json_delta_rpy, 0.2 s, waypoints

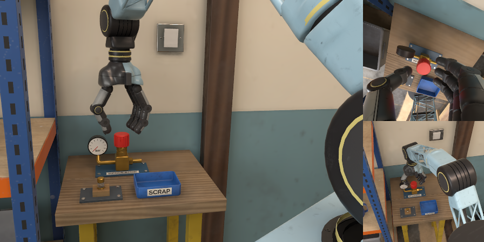R 801 -121 138, 0 0 -100, -20 -98 0, 56, tips 0 -40 176, 30 38 178, 0 38 178, -30 38 178. Camera -7 376 398, 72 -65 -25, -66 -75 3

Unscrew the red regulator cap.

{"arm": {"position": {"x": -0.9, "y": -0.2, "z": -0.1}, "rotation": {"roll": -0.3, "pitch": 0.3, "yaw": -44.6}, "thumb": {"thumb_x": 0.0, "thumb_y": -0.1, "thumb_z": -0.1}, "index": {"index_x": 0.0, "index_y": -0.8, "index_z": -0.1}, "middle": {"middle_x": 0.0, "middle_y": -0.7, "middle_z": 0.3}, "ring": {"ring_x": 0.0, "ring_y": -0.8, "ring_z": -0.1}}}
